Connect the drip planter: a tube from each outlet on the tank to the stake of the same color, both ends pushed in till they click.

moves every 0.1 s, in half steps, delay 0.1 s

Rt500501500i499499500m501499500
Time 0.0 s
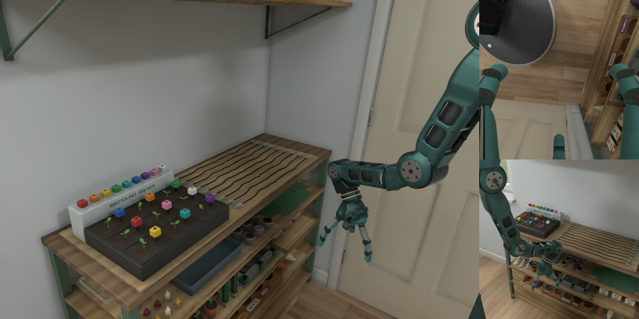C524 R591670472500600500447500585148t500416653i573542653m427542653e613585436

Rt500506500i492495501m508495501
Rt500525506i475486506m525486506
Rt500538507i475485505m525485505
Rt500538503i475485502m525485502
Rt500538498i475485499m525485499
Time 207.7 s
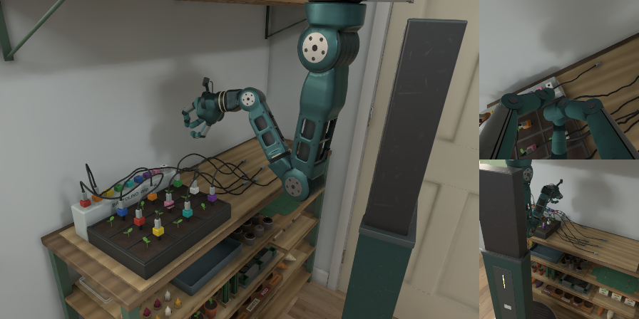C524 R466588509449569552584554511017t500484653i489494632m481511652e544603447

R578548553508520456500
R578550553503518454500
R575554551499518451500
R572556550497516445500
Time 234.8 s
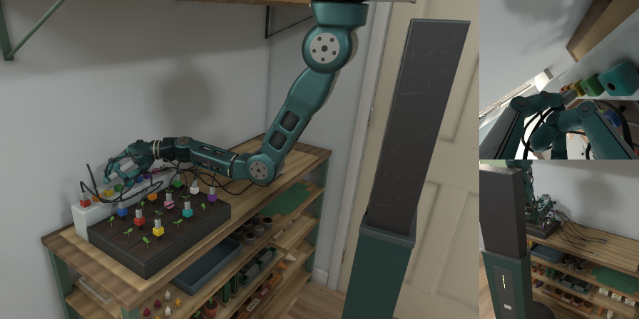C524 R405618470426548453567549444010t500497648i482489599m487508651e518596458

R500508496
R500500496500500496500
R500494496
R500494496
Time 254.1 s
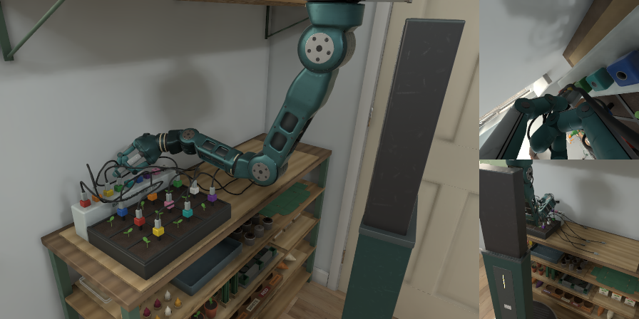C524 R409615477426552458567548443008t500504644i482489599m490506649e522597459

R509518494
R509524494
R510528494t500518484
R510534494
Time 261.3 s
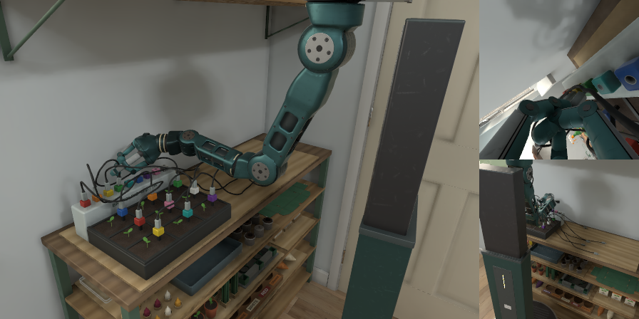C524 R409615477424549458564549441008t500502648i483490609m487507651e521597459

Rt500475505i503502511m495503501
Rt500494498i502501509
Rt500504497i502501509
Rt500511495i502501508
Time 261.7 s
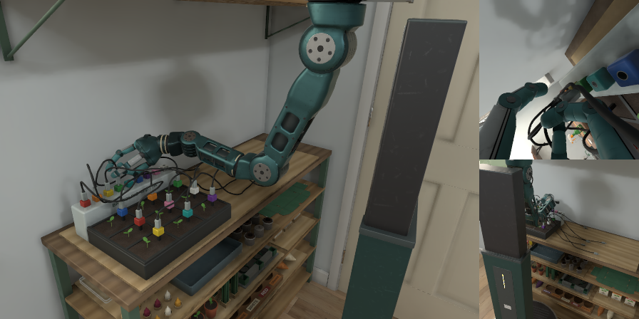C524 R409616477424550458565549441025t500474656i487493623m482510652e522598458

Rt500511495i502501507
Rt500509495
hold
R500502500t500499501
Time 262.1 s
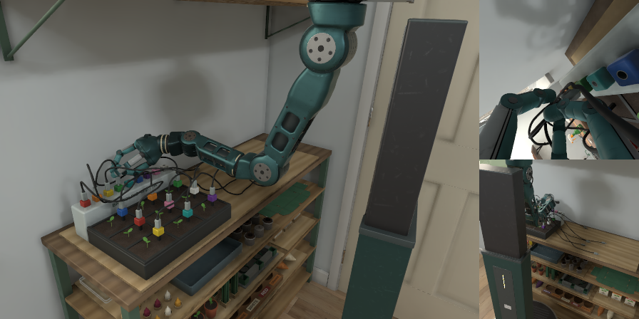C524 R410615477424550458565549441015t500487650i489493630m482511652e522598458

Rt500496503
hold
Rt500491501i495497489
Ri492495485
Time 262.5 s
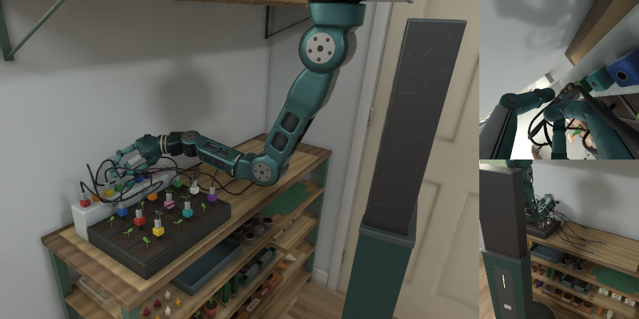C524 R410615477424550458565549442017t500484653i489493631m482511652e522598458

Ri493496485
Ri496498487
Ri498499489
Ri499500490
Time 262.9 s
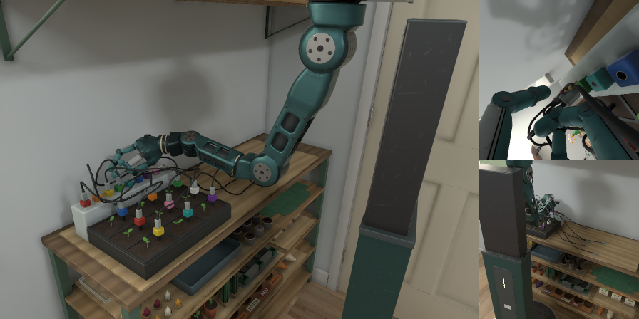C524 R410616477424550458565549442028t500477652i481489612m482511652e522598458

Ri500500491
Ri501501492
Rt500502499
Rt500503498
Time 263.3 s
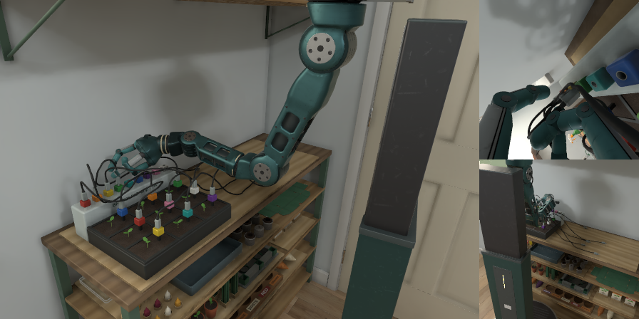C524 R410616477424550458565549442027t500477652i481489599m482511652e522598458

Rt500503498
Rt500503498
Rt500502498
R502500499t500502498
R508500499499500498500
R513502499498500496500t500501499
R511502500
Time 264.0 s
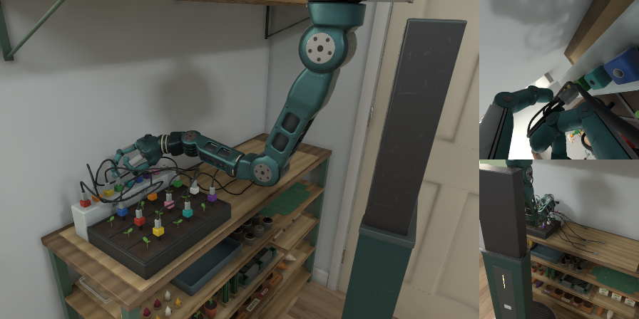C524 R411616477425550457565548441024t500482648i482489599m482511652e523598458

hold
hold
Rt500502500m501499500
Rt500522495m517490494
Rm521488487
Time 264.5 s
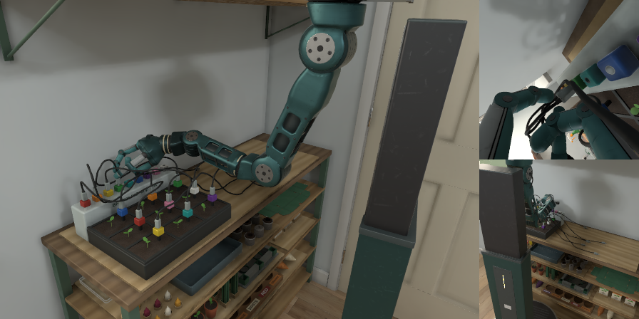C524 R412616477425551457566547441023t500483648i482489599m482511652e524598458

Rt500515496m521488486
Rt500520488m520488485
Rt500523484
hold
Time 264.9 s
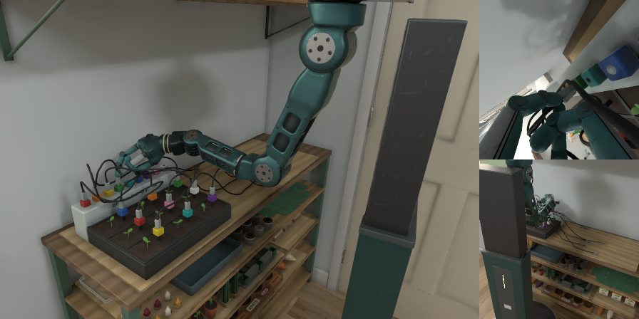C524 R412615477425550457565548441010t500495648i482489599m488507650e523598458

hold
Rm521488485
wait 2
R499510498
R497516497
R498520496
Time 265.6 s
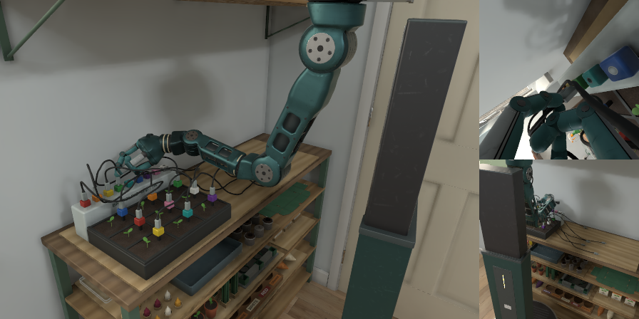C524 R411615477425550457565548441010t500496648i482489599m488507651e523598458

R500524496
R501528497
R500532496
R500534496
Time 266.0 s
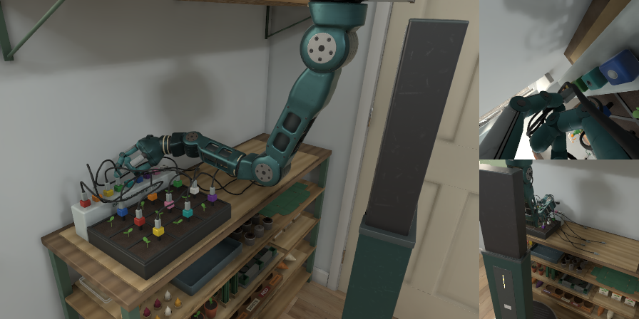C524 R411616477424549457564548441010t500496648i482489599m488507651e523598458

R500536494
R502536495
R501540493
R501540493
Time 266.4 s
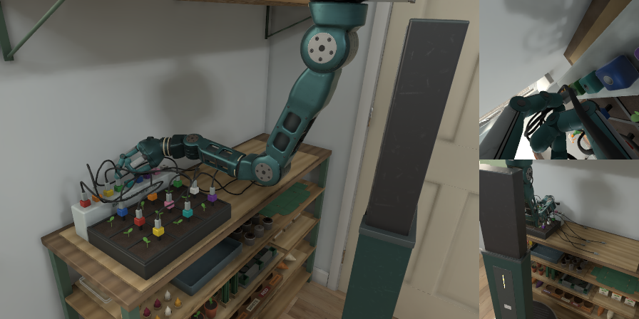C524 R411617478424548457564549441010t500497648i482489599m487507651e523598459

hold
hold
R500530494
R500520494
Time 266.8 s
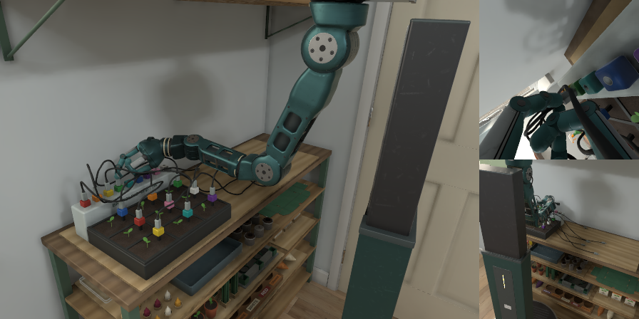C524 R411617478423548457563549441010t500497648i482489599m487507651e523598459

R498508494
R498500494
R500500494
hold
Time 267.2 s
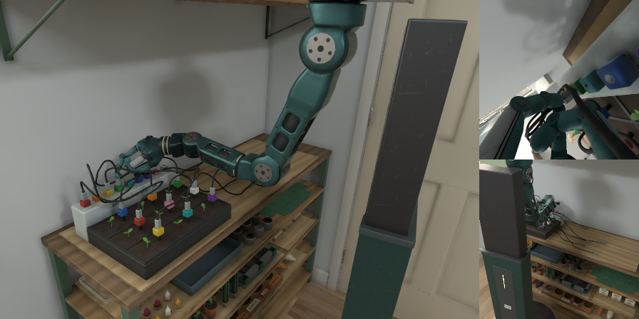C524 R411617478425550458565548441009t500497648i482489599m487507651e523598458

hold
Rt500503497i501500511m504498496
R498502496t500480503i504502515m489506499
Rt500483502i505503515
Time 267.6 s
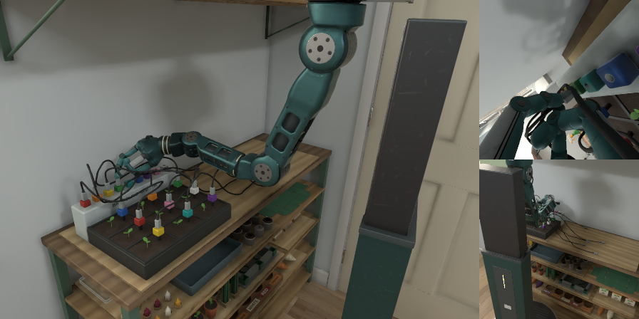C524 R411617477425551458565547441011t500496648i482489605m486508650e523598458

Rt500483501i504502513m486508501
Rt500501498i503502510m497502502
Rt500508498i502501509m503498502
Rt500510499i502501509m506497502
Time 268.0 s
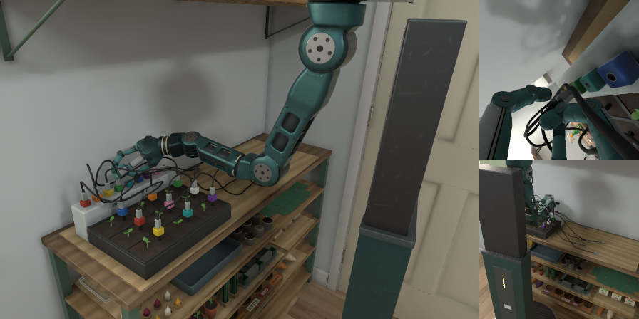C524 R411617477425551457566547441025t500481648i487492621m476514651e523598458

Ri502501508
Ri502501506
Ri501501504
hold
hold
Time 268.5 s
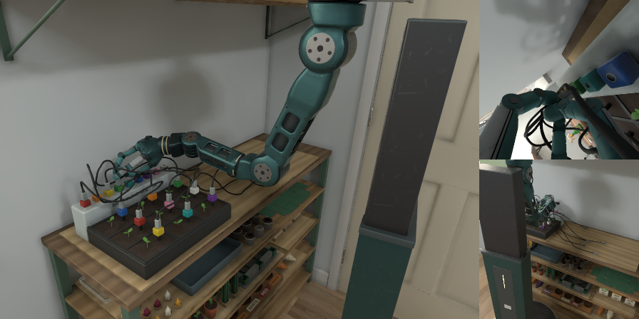C524 R411617477425551457566547441014t500489648i489494632m481511652e523598458

R519486510508502503500
R540472518517506506500t500499501
R560464530528508506500t500497503
R570460534536508505500t500496504
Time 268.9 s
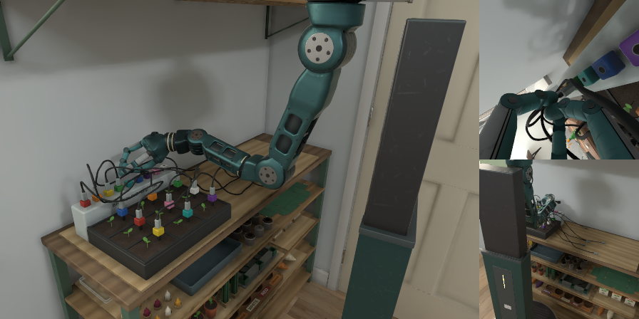C524 R414614479423552462563552443014t500489648i489494632m481511652e526599457

R567448533545508505500t500496503
R555434529552506505500
R535422518554502504500
R521418509553500502500
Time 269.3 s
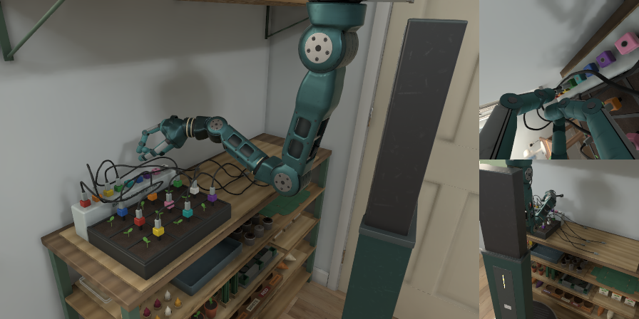C524 R429601488419558487558573463017t500485652i489494632m481511652e536602452

R510430503543498504500
R503448501531498502500
R500472500516500502500
R500490500
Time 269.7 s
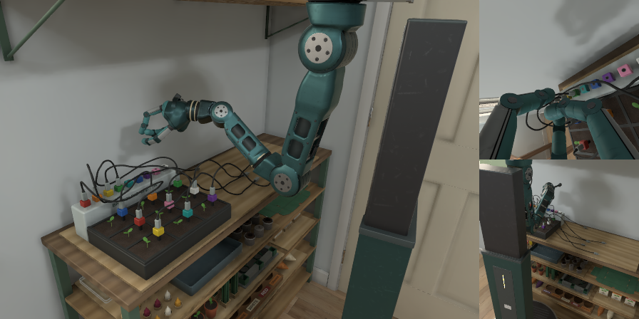C524 R431588489418557504556581486017t500484652i489494632m481511652e536602452

R500500500500500500500
hold
R500500500
R503498503500500500500
R523492514508504499500
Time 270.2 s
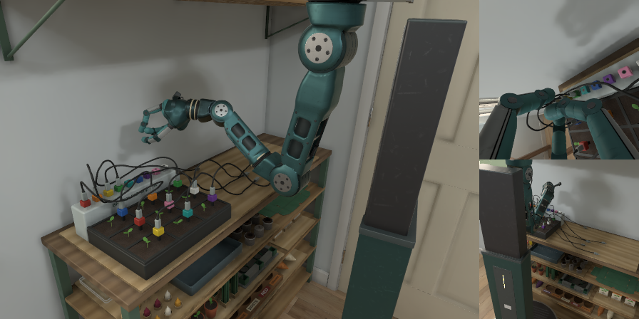C524 R431587489418557504556582486017t500484652i489494632m481511652e536602452

R547486526518510497500
R569482537526516494500
R581482545529520491500
R587486549530522488500
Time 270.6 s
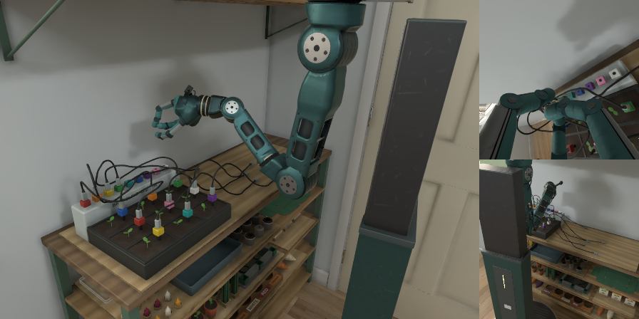C524 R442584496421558519558581493017t500484652i489494632m481511652e540602450

R588494551528522484500
R588502552524522479500
R587510553523524478500
R586518551520524475500
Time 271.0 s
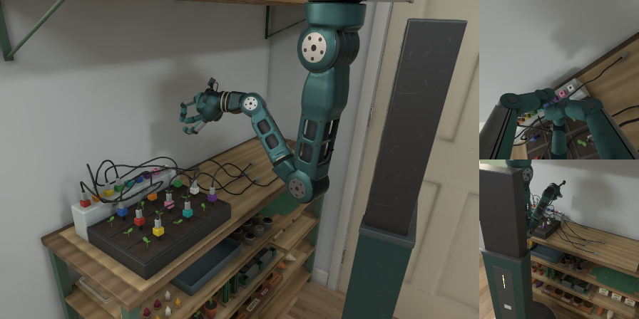C524 R462583507433561543567574498017t500484652i489494632m481511652e547603445

R585524550517524472500
R582528548513522469500
R581536549511520468500
R578542548508520467500
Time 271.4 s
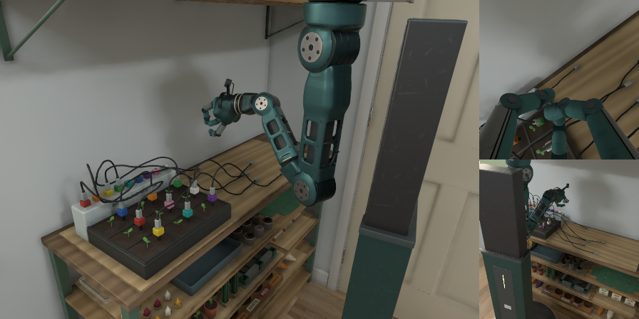C524 R480589519455566560580559495017t500484652i489494632m481511652e550603442

R576548549506520463500
R573552546503516460500
R570556545499514460500
R568560544495510457500
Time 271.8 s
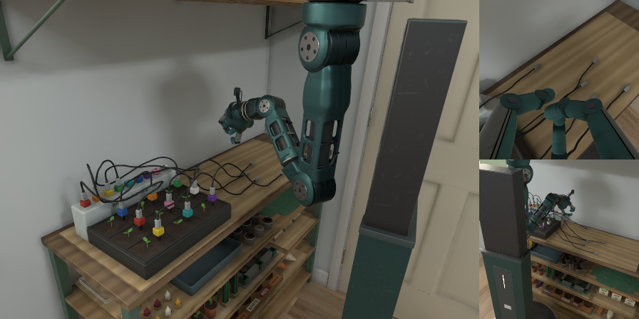C524 R495598528479572566591539487017t500484652i489494632m481511652e550603441

R565568543494508453500
R559574539490502448500
R550578533484496446500
R537580526482490445500
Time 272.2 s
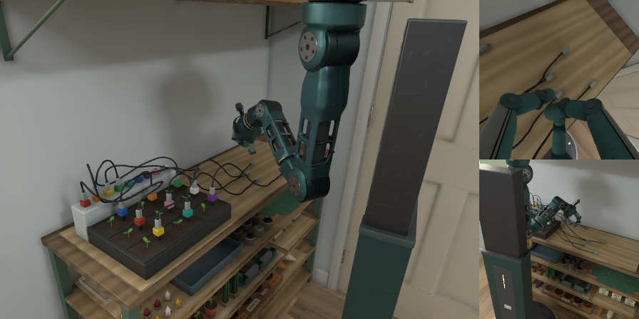C524 R512615538512577562598500481017t500484652i489494632m481511652e547603446

R525582518481486447500
R512588508487488464500
R503592503
R501582497
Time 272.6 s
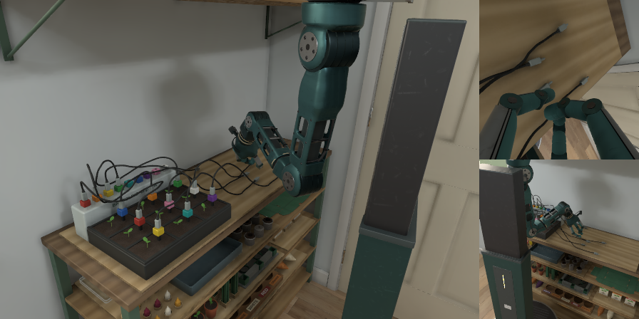C524 R517631541531577556595469490017t500484652i489494632m481511652e544603452

R501560497
R499532498
hold
hold
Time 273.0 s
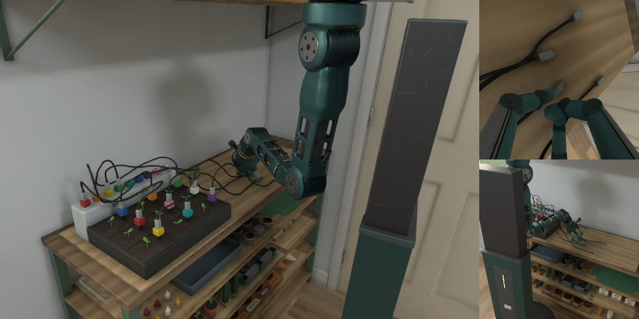C524 R517644541531576556594468491017t500484652i489494632m481511652e545603449

R500500500
R501500502497500499500
R507500517494500490500
R512502530491500482500
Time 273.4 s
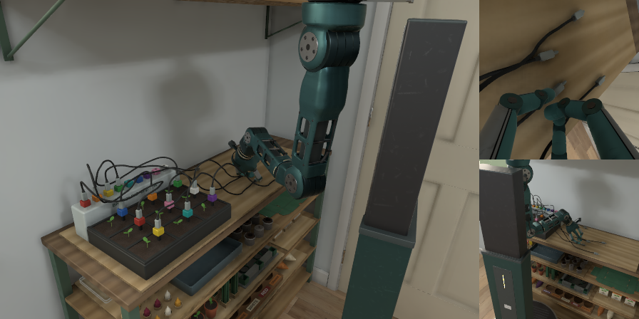C524 R517644541532577555594467491017t500484652i489494632m481511652e545603449

R509510527492502486500
R503520512
R501524502499500498500
R501524497
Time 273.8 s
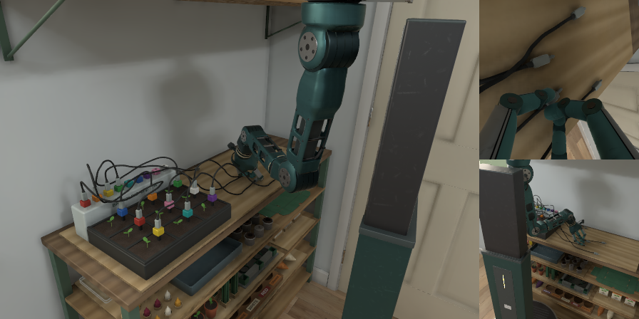C524 R519647546539576552591459492017t500484652i489494632m481511652e542602456

R501514497
hold
Rt500499501
Rt500498502
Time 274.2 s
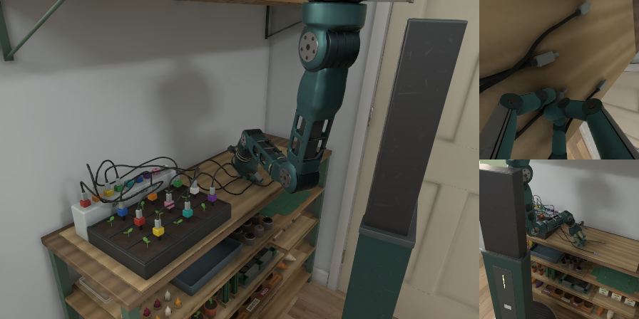C524 R519650546539576552591459492016t500485652i489494632m481511652e542602455

R500502500i496498490m509495500
Rt500498501i491495485m521488488
Rt500511497i492495485m521488487
Rt500526489i495497487m521488486
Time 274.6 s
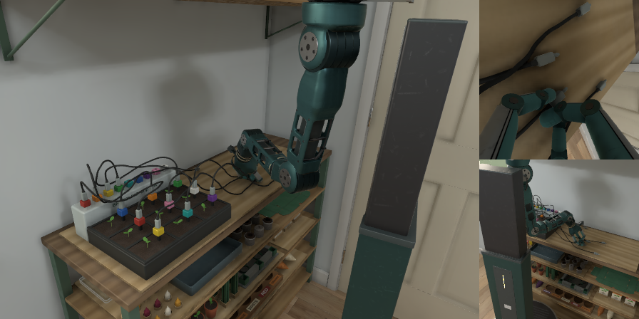C524 R519649545539576552591459492015t500485652i484491621m488507650e542602455

Rt500527488i498499489m520488485
Rt500524488i499500491
Rt500521488i500500491m524486483
Rt500519489i501500491m525486482
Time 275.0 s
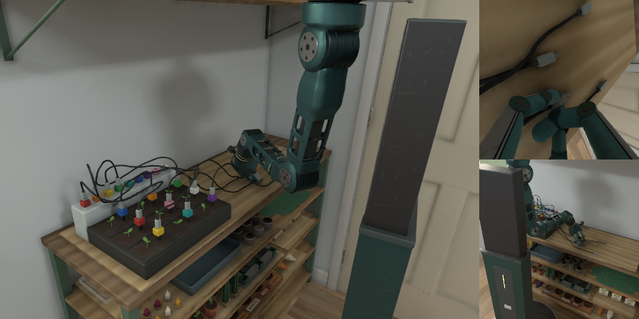C524 R519650545539576552591459492016t500491653i480489608m485508651e542602455

Ri501501493m525486482
Rm525487483
hold
hold
hold
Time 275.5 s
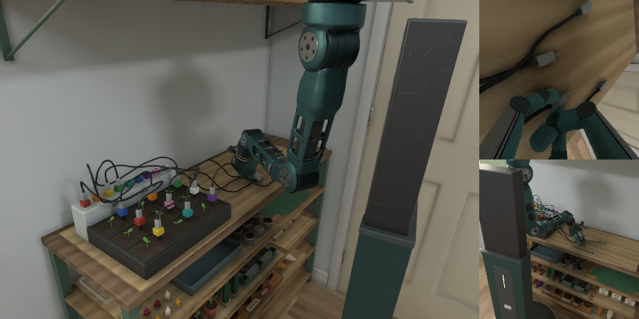C524 R519650545539576552591459492015t500490654i481489599m486508651e542602455

R499470498500502506500
R498438496502502510500
R496410495502504514500
R497396493503506518500
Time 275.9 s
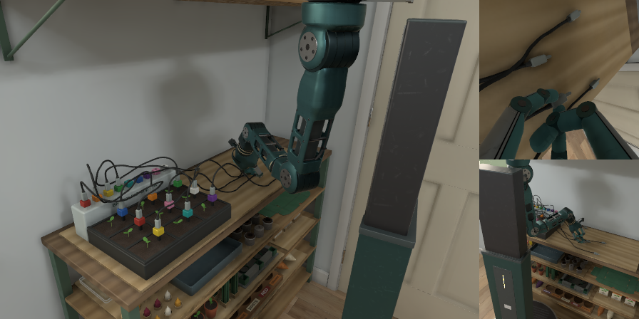C524 R518644545536577552592462491015t500490654i482489599m486508651e543602455

R497388493504506520500
R495390493503506518500
R489392494506504519500
R482394492509502522500
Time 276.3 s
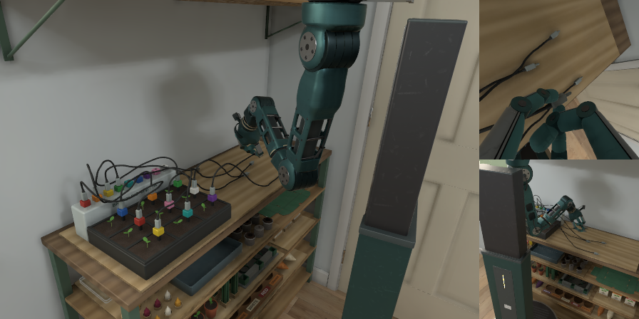C524 R517618543526581553597478487015t500490654i482489599m486508651e542602458

R463402489514496529500
R443412487518492534500
R429424479519486536500
R422434473516482534500
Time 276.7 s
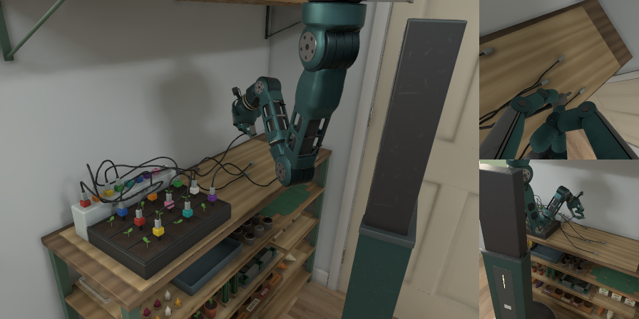C524 R507597541505578562599501489015t500490654i482489599m486508651e540601462

R418442469512480534500
R413448466509478533500
R411454463504478531500
R412460458501476528500
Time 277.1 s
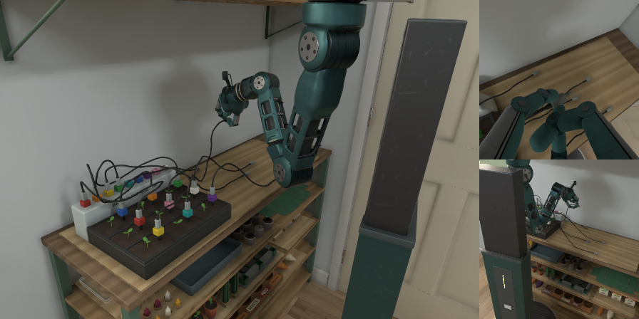C524 R488585534477571567596526505015t500490654i482489599m486508651e539601461

R412464454498474527500
R411470452494474526500
R409474451489474526500
R408480449486474523500
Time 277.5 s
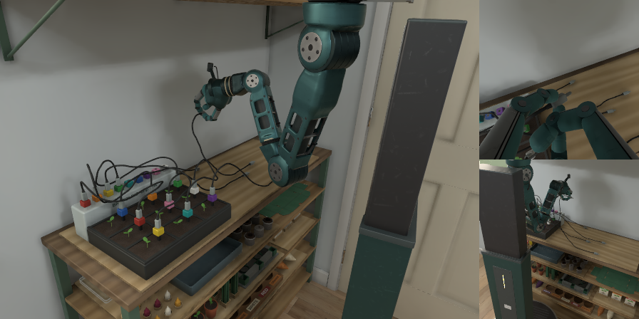C524 R469578523453566558587544521015t500490654i482489599m486508651e535600461

R409486446483474522500
R411490446478472520500
R412496443473472520500
R412504443468474517500
